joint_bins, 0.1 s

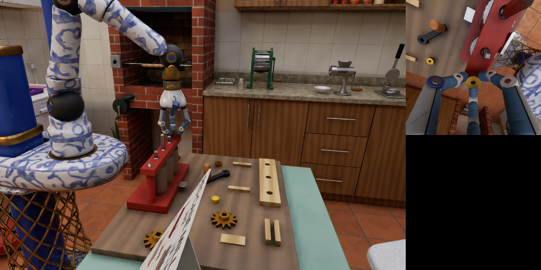R joints 30 10 44 120 -9 53 -154, 415 70 177, 1 1 -100, -99 11 -1, 21, tips 0 -19 146, 17 9 146, -16 9 146. Torso joints 525. Base. Camera 688 -783 496, -18 92 -35, 98 20 1

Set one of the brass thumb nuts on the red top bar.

126 128 125 128 128 128 142 12 128 128 128 128 128 128 128 128 128 128 128 128 128
